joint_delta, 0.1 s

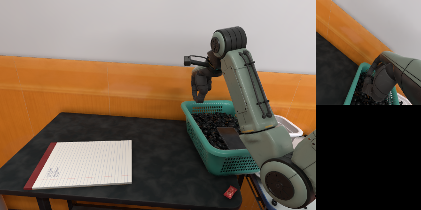R joints -32 14 128 -17 -103 18, 531 236 183, 5 2 -100, 99 9 5, 2, tips 23 40 128, 24 69 130, 8 54 76, -13 52 68. Torso joints 596. Camera -137 355 470, 90 3 -43, 5 -100 5

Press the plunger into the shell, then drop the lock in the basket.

R565474492536546464498t501508497i501494497m500500500r500500500
